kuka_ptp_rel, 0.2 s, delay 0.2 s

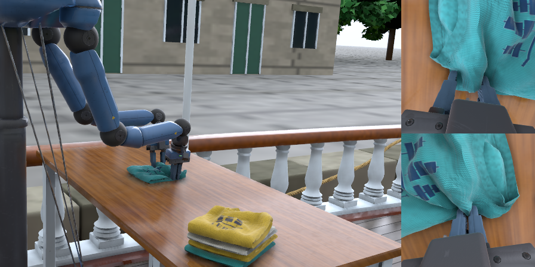R joints -9 15 81 10 -94 -80, 527 -107 17, 1 18 -98, 100 -1 1, 8. L joints -13 20 74 12 -93 -77, 535 61 19, -4 -21 -98, -100 2 3, 37. Torso joints 716. Base. Camera -477 -1854 612, 53 83 -20, 85 -53 6

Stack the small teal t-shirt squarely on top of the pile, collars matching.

R: GRIP(7.3)
L: PTP_REL {A1 -0.22, A2 -0.63, A3 1.01, A4 -0.25, A5 0.08, A6 0.21}
L: GRIP(26.6)
